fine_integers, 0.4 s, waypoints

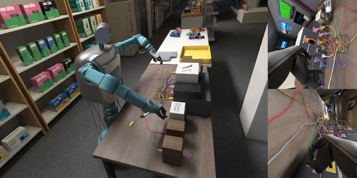R 583 -188 53, 56 4 -83, -6 100 0, 1, tips 18 35 107, 19 57 109, 6 45 63. L 444 273 261, 22 31 -93, -82 57 0, 32, tips 15 -15 109, 16 -80 109, 6 -43 74. Base. Camera 740 -1026 830, -34 78 -52, 94 33 -12
58341,-18825,5328,-809,25485,284,97,1829,3539,10679,1881,5734,10894,648,4538,6275,44411,27346,26104,-12906,24726,2498,3203,1513,-1459,10854,1554,-8004,10944,631,-4320,7411,0,0,0

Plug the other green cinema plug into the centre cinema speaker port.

59605,-18801,4128,-801,25802,271,0,2074,6138,8679,2463,3036,8495,652,4453,6274,45868,17252,27104,-9947,24509,2596,3278,1524,-1363,10891,1548,-8025,10947,627,-4329,7318,-17,52,1
